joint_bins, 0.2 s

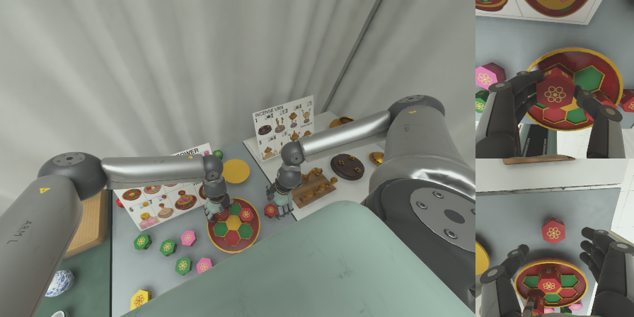R joints 83 67 -121 133 -63 -27 -32, 300 -300 115, 1 0 -100, -100 -4 -1, 84, tips 0 -52 145, 23 50 146, 0 50 147, -23 50 147. L joints 80 -2 -111 95 -71 -11 -83, 375 -68 102, 0 1 -100, 0 -100 -1, 52, tips 0 36 145, 23 -27 146, 0 -33 146, -23 -31 147. Torso joints 829. Base. Camera 123 -36 788, 56 -26 -79, -42 -91 0

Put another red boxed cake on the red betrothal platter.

128 128 128 128 128 128 128 170 128 128 128 128 128 128 128 128 128 128 128 128 128 124 129 123 127 129 128 74 128 128 128 128 128 128 128 128 128 128 128 128 128 128 128 128
